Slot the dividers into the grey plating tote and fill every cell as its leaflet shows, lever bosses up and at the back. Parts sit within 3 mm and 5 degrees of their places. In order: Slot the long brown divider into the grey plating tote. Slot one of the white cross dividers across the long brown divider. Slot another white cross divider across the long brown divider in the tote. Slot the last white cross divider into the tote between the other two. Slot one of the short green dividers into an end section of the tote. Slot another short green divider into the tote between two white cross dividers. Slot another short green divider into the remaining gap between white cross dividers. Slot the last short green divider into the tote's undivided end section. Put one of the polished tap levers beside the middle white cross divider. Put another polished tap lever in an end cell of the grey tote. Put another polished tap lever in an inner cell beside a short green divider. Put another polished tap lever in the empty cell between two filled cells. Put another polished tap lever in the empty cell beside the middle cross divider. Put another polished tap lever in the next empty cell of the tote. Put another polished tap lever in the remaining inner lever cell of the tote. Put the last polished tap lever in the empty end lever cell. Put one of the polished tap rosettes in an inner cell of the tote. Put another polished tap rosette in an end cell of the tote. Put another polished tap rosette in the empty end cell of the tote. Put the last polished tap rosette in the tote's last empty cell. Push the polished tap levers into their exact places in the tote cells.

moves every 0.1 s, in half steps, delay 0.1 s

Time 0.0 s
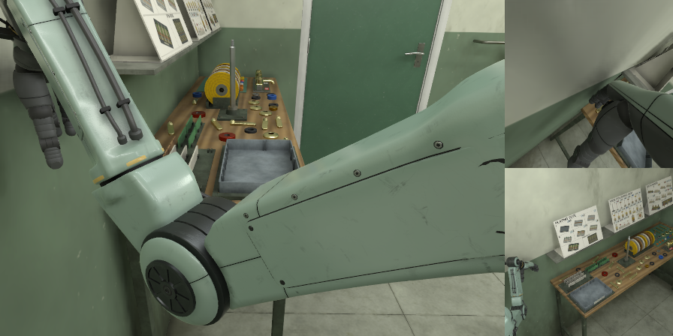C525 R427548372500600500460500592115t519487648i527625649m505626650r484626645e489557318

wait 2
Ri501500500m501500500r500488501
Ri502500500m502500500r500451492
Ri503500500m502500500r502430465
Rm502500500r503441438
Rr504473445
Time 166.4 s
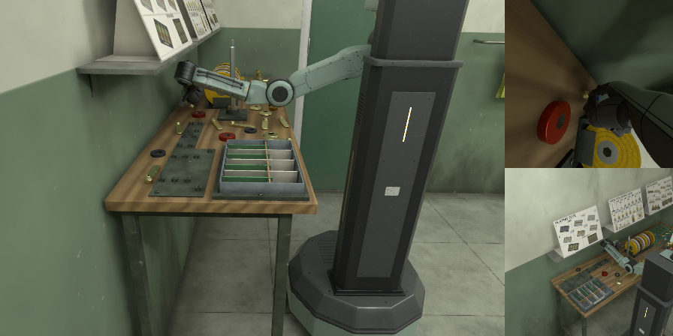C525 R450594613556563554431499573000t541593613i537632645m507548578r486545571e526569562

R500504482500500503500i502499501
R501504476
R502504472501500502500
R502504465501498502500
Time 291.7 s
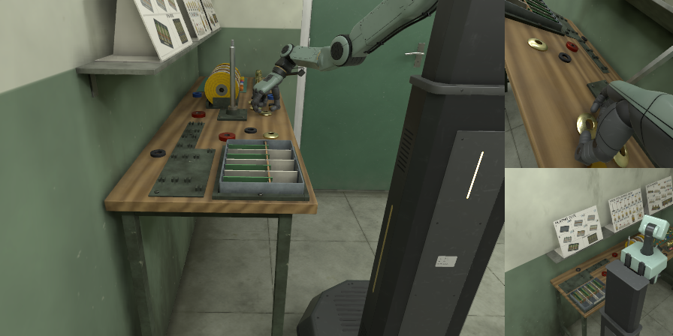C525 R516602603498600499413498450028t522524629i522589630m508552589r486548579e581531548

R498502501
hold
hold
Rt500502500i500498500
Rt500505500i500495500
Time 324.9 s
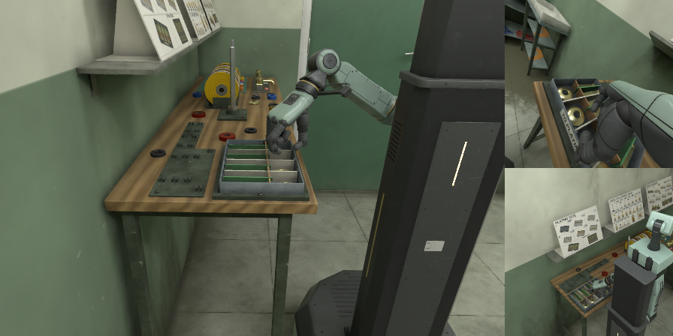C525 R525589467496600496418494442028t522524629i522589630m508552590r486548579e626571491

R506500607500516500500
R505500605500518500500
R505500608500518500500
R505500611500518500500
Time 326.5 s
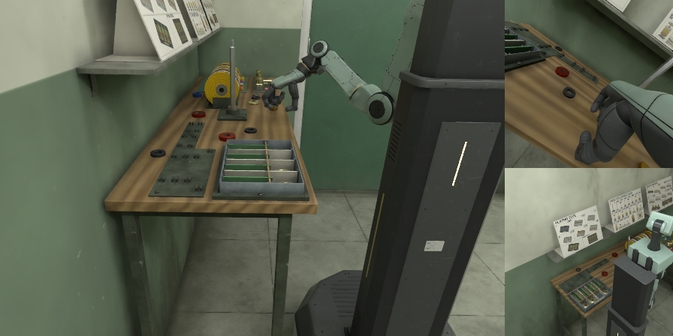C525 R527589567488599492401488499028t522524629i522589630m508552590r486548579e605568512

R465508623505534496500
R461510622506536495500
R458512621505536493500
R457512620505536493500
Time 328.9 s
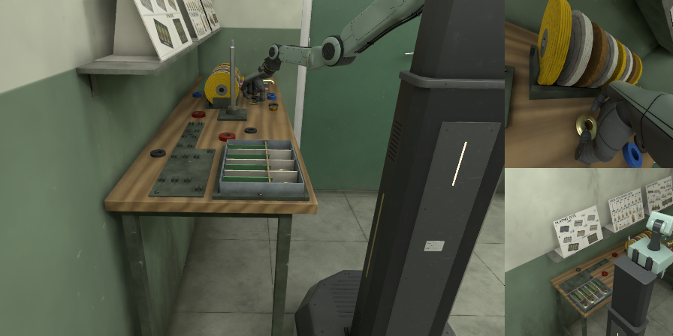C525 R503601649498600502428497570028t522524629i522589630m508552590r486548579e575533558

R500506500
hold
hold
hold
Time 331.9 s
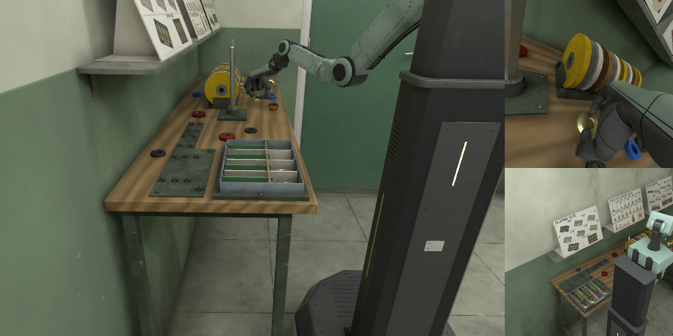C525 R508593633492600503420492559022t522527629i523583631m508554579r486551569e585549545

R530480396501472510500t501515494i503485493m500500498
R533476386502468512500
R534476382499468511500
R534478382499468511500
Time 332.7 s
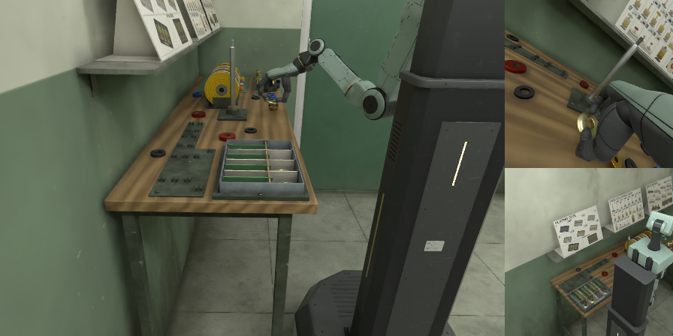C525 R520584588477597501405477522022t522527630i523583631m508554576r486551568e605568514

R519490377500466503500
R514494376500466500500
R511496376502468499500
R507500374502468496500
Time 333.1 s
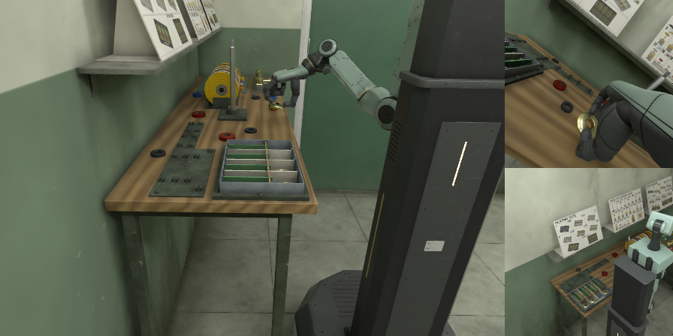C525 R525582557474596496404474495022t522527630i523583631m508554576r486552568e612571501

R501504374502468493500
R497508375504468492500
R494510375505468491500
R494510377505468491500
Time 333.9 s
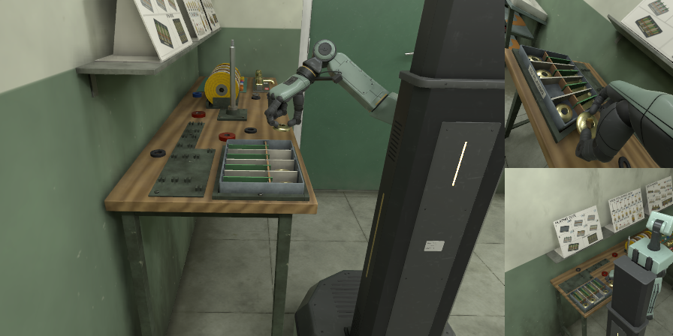C525 R524585503489599496414488450022t522528629i523583631m508554576r486552568e622571489

R493508396502474493500
R496508405502476493500
R495506423502482496500
R496504443500486497500
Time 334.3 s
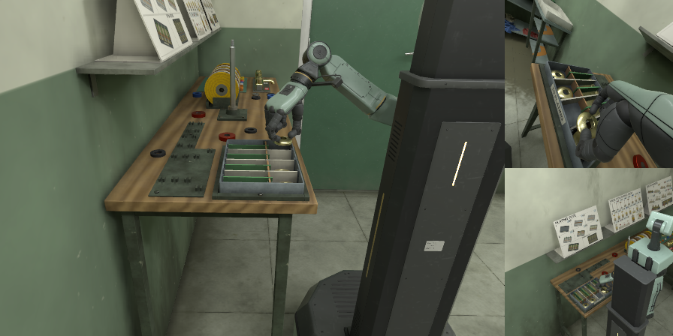C525 R524588481496600499424496435022t522528629i523583631m508554576r486552568e620571490

R498502463500490497500
R498500478
R499500490497498500500
hold
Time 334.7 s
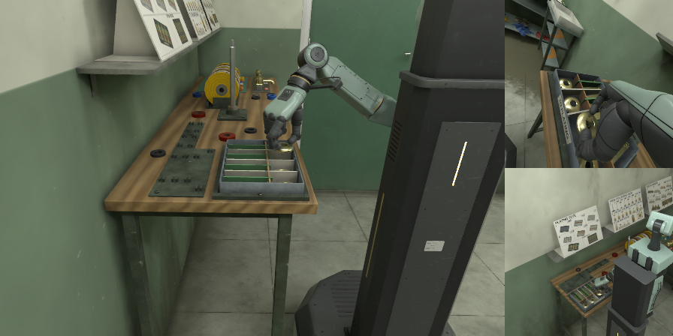C525 R523589472498600500429499429022t522528629i523583631m508554576r486552568e618571491

R500498500
hold
R500502500
R500512503
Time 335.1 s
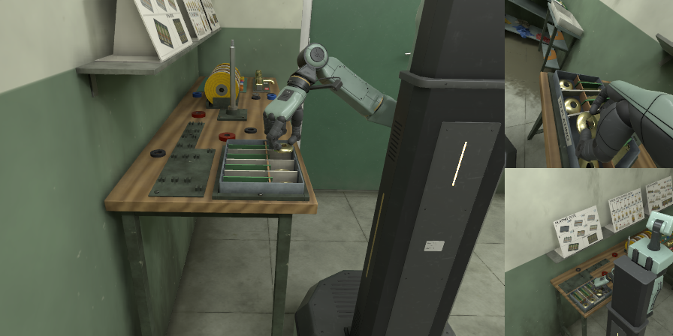C525 R523589472498600499429498429022t522528629i523583631m508554576r486552568e618571491

R500520503
R500520503
R500514503
R501510502
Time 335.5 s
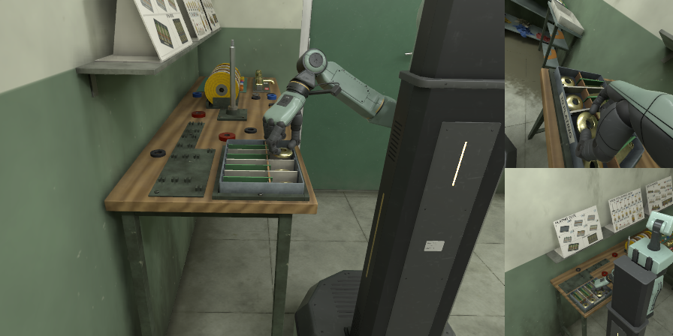C525 R523593472499600499430498429022t522528629i523583631m508554576r486552568e619571491

R500506500
R500502500
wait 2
Rt500509497i501491497
R500500500t500502500i500498500
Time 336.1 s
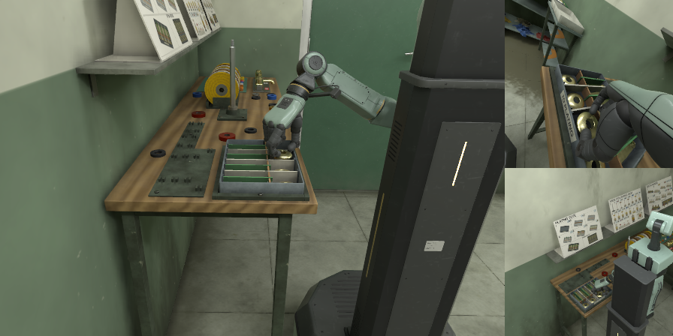C525 R523594472498600499429498429022t522528629i523583631m508554576r486552568e620571491

Rt500499500i500501500
hold
Rt500497500i500503500m500500502r500499502
Rt500496500i499505500m500499507r500498506
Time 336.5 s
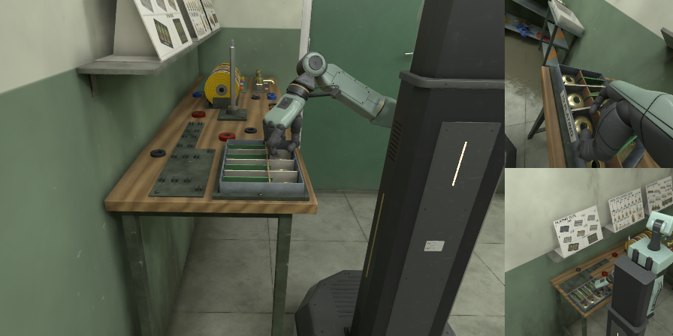C525 R523594472498600499429498429022t522527629i523584631m508554576r486552568e620571491

Rt500498499i499504499r500499506
Rm500500507r500499507
Rm499500507r500499506
Rr500498505
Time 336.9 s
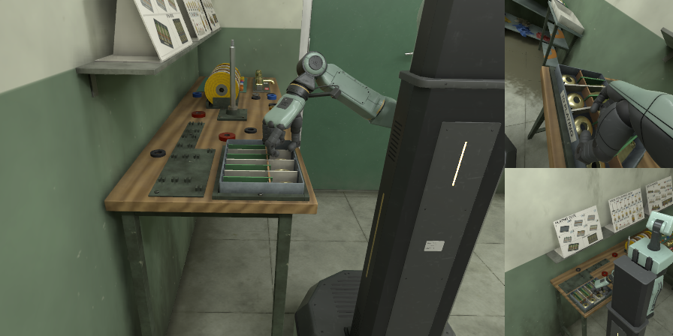C525 R523594472498600499429498429027t522524629i522588630m508553584r486550576e620571491

Rm500500504
hold
R498494501
R495480504503500500500
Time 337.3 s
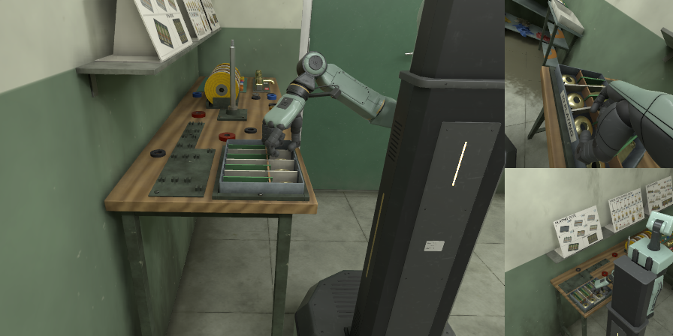C525 R523594472498600499430498429027t522525629i522588630m508553589r486548579e620571491

R488466510507500499500
R474460522513500500500
R457458536518498500500
R445456549526498499500
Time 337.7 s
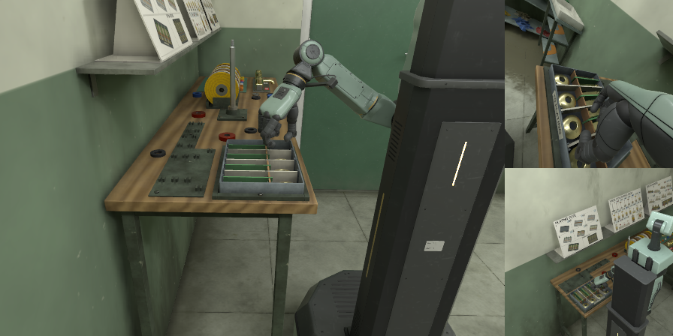C525 R519587476498600506430503429027t522525629i522588630m508553590r486548579e614571491

R440456553530498498500
R443460548528498500500
R451464541524498501500
R461470535518498500500
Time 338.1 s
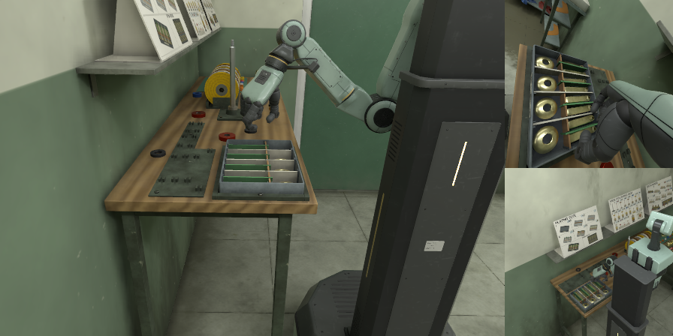C525 R506578488498597526431517430027t522525629i522588630m508553590r486548579e594569493

R472478526516498500500
R480486517510500499500
R489492509506500500500
hold
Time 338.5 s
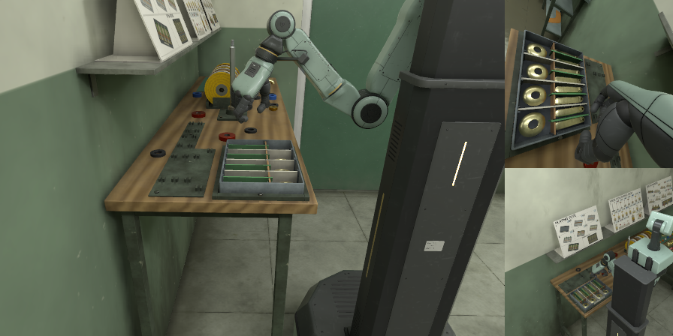C525 R500573494499594534431524431027t522525629i522588630m508553590r486548579e585566493

hold
hold
Rt502501501i500502501
Rt525514504i499518507m499500514r500499505
Rt550538498i501543509m497525548r499504531
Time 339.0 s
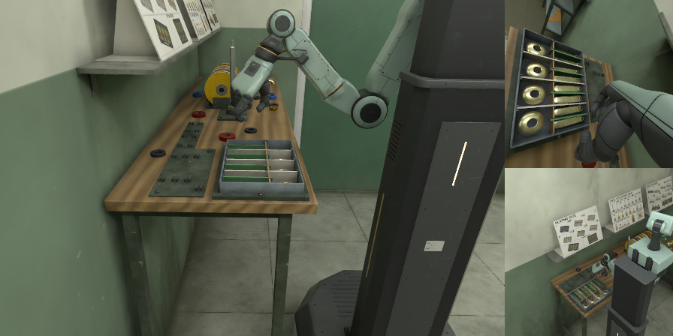C525 R500573494498594535432524431027t523525629i522589630m508553590r486548579e584566493

Rt556560481i508566494m497584556r495547562
Rt533572464i509561479m498622519r492610542
Rt499564461i511536479m501598487r493614505
Rt489540472m501546477
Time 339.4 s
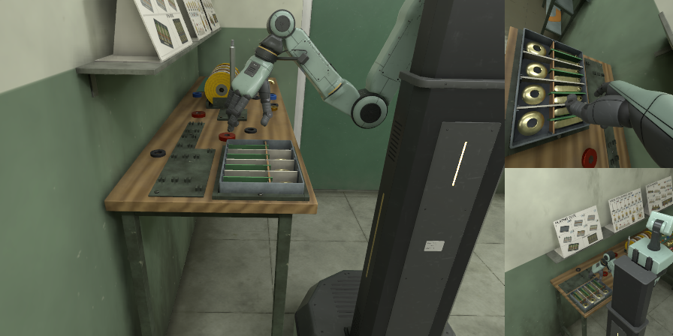C525 R500573494498594535432524431036t581571622i526647635m505606651r483571633e584566493

Rt489517489i504505495m501512489r499521485
Rt491506497m500507492r499509491
Rt493503501i498497504
Ri497497504
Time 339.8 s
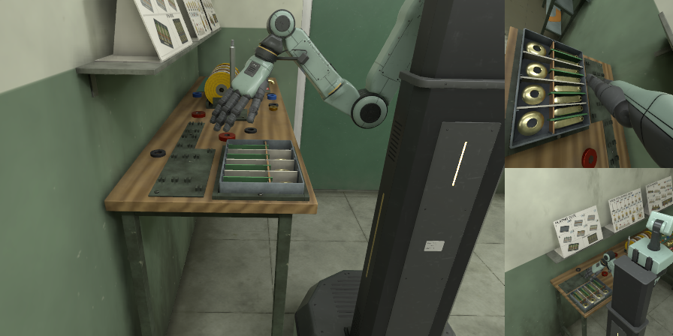C525 R500573494498594535432524431034t575622588i534671617m506679627r478668622e584566493

Ri496496504
Ri497495505
hold
Ri499497504
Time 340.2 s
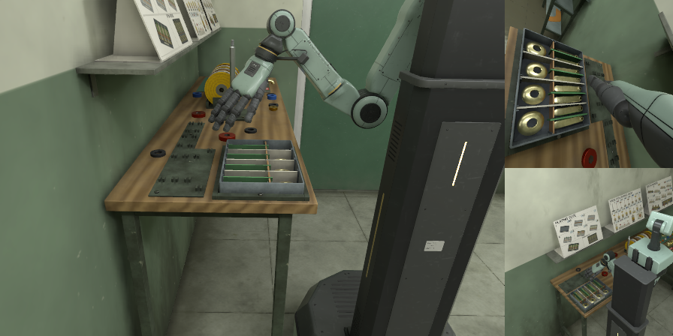C525 R500573494498594535432524431031t569624589i530667622m506683622r477673617e584566493

Ri500497504
Ri500495505
Ri499491507
Ri499491507
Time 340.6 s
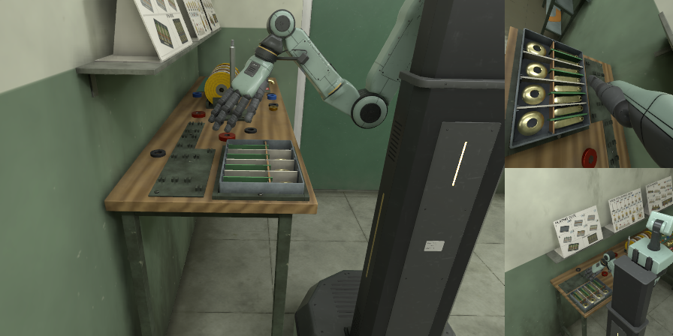C525 R500573494498594535432524431029t569624589i530661628m506683622r477673617e584566493

Ri499491507
Ri500491506
Ri500490506
Ri499490506
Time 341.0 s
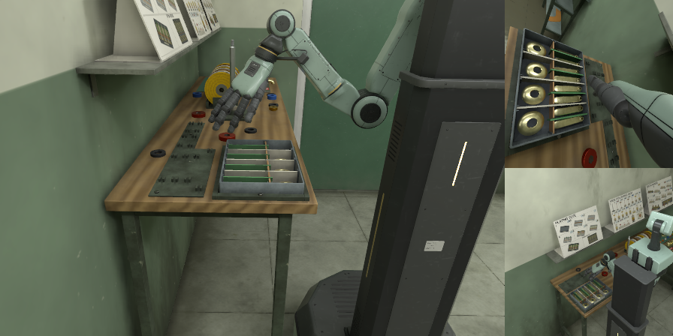C525 R500573494498594535432524431022t569624589i529648638m506683622r477673617e584566493

Ri499490505
Ri499490505
Ri500489504
Ri500492503
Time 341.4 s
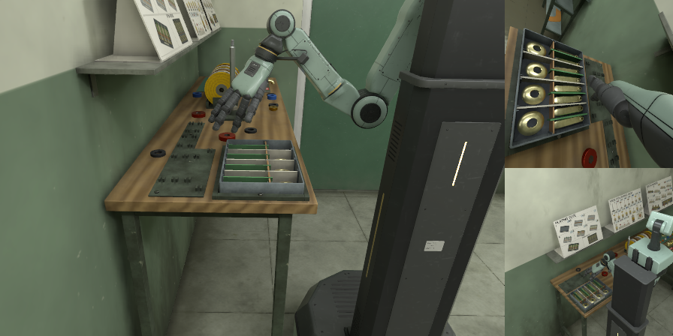C525 R500573494498594535432524431014t569624589i528633646m506683622r477673617e584566493

Ri500493502
hold
hold
hold
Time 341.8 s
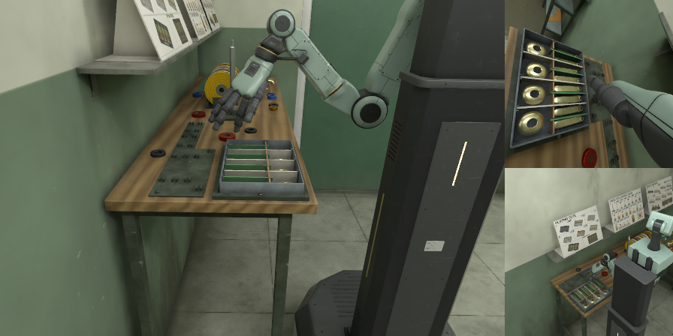C525 R500573494498594535432524431009t569624589i527622649m506683622r477673617e584566493

Ri500499501
hold
Ri499500500
Ri500501500
R501502502497502500500i500503499
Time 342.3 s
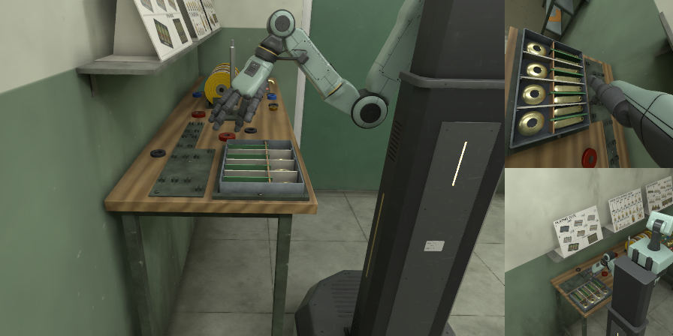C525 R500573494498594535432524431009t569624589i527621650m506683622r477673617e584566493

R503508503491510502500
R507516505483518504500i500500499
R509520508475524508500i500498500
R512526511468530511500i500499500
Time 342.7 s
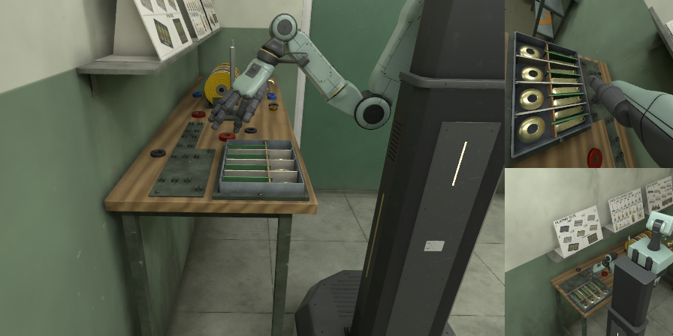C525 R501576494499596526425517436009t569624589i527623649m506683622r477673617e587567494

R515534511461536512500i500498501
R517540511456540513500
R519540513456542513500i500500501
R519540513456542513500
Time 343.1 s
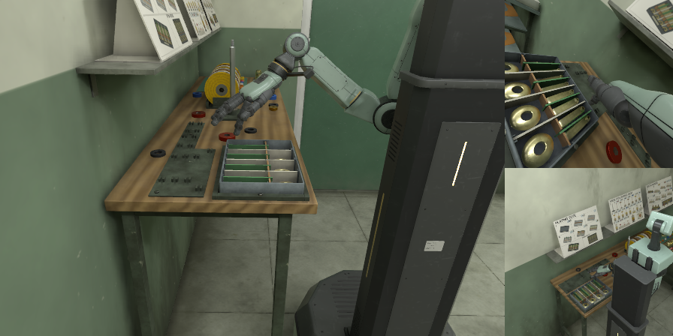C525 R504583495493600497409493459009t569624589i527621650m506683622r477673617e603570495

R517538511461538512500
R515534508466532510500i500503499
R512528505472526508500
R509522505481520505500
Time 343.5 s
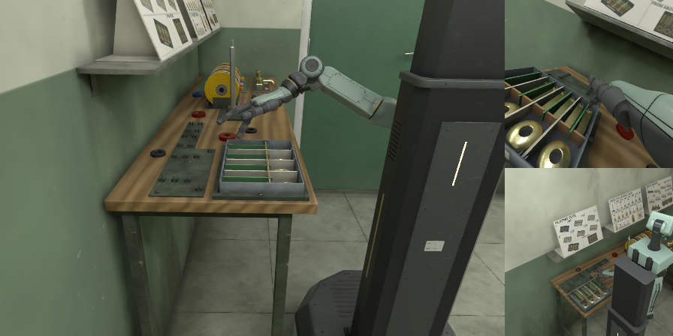C525 R507590497481594472403477489009t569624589i527622650m506683622r477673617e621571490

R505514503488512505500
R503508500494506502500
R501504502
R500502500500502500500
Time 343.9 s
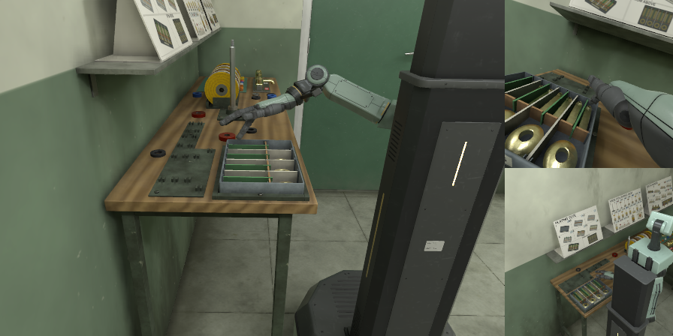C525 R508593497476591466403474499010t569624589i527624649m506683622r477673617e627571487

R500500500
hold
R501504502
R503514503
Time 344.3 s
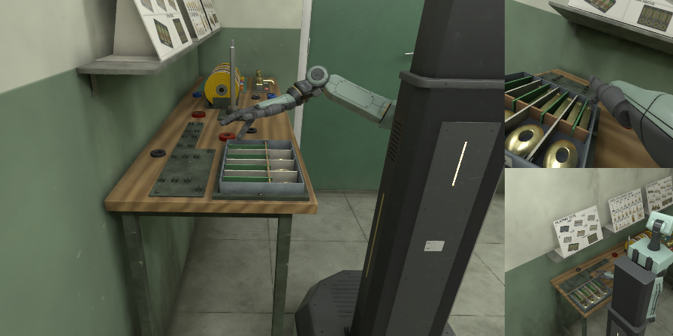C525 R508593497476591466403474500010t569624589i527624649m506683622r477673617e627571487

R505522503
R503524500
R502522496
R499520490
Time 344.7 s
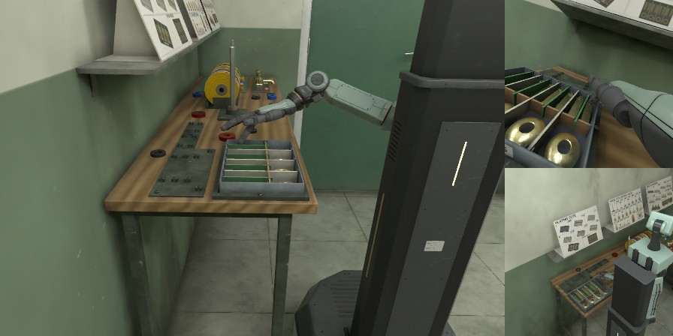C525 R509598497476591466403474500010t569624589i527624649m506683622r477673617e628571486

R500518487
R504518492
R506516498
R506514500i501503499
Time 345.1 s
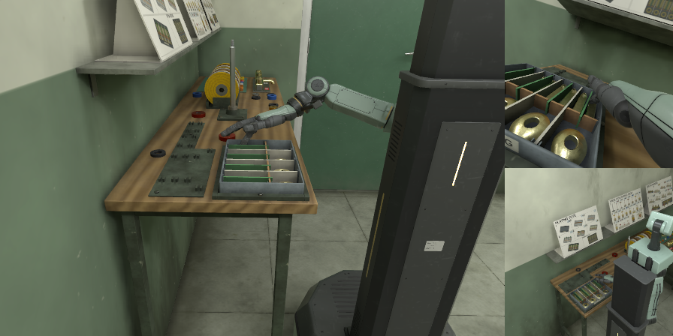C525 R509602495475591466403474500011t569624589i527625649m506683622r477673617e630571486

R504512502i501504498
R503510503i500504498
R500508506i498503499
R499506508i497504498
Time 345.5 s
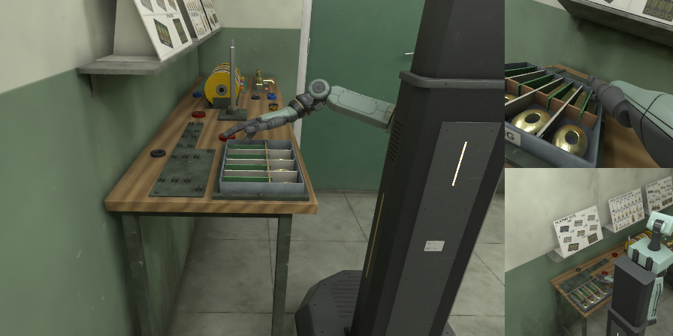C525 R510603496474591466404473500013t569624589i529629648m506683622r477673617e631570485

R498506510
Ri498502499
R500502503
R500500497i498502499
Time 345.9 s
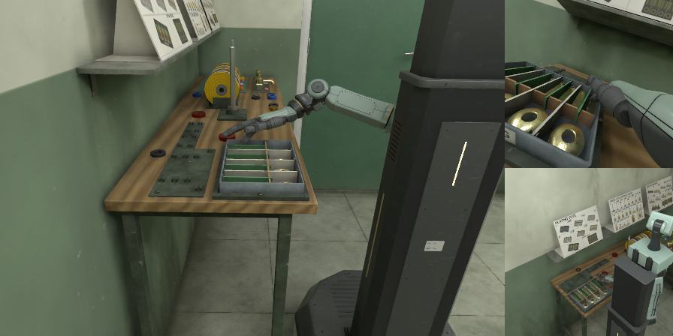C525 R509603497474591466404473500014t569624589i528632647m506683622r477673617e630571485

R496494495500500497500i498502499
R496488495
R496482498i499503499
R498476504
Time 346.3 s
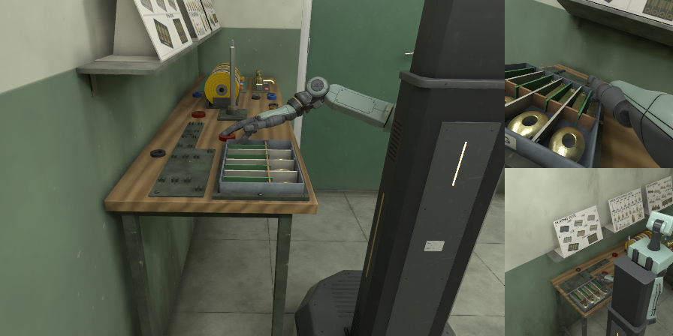C525 R509601496475591466404474500014t569624589i526632646m506683622r477673617e630571486

R498470507
R500464506
R500460503
R500456500
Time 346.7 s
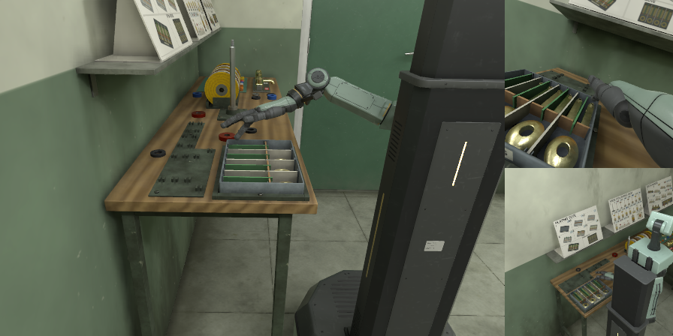C525 R509594497476591466403474500015t569624589i525634645m506683622r477673617e628571486

R499460498
R500478500
R500494500
hold
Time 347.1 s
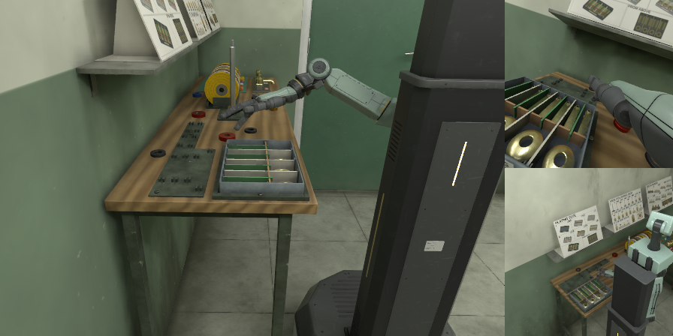C525 R509588497476591466403474500015t569624589i525635645m506683622r477673617e626571487

hold
R504506499507502502500
R506512498514504504500
R509518495521506506500
R512522495526508507500
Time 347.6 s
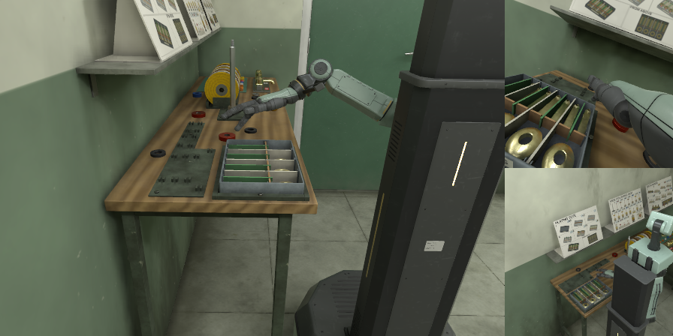C525 R509589497474592471404473500015t569624589i525635645m506683622r477673617e628571486

R512524495526510507500
R512522495525510508500
R510520497524506506500
R507514496518504506500
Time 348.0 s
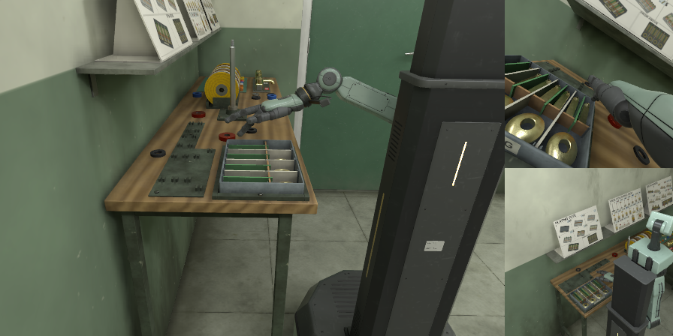C525 R511594497468594491405468501015t569624589i525635645m506683622r477673617e639569485

R503508497510502502500
hold
R500500500500500500500
hold
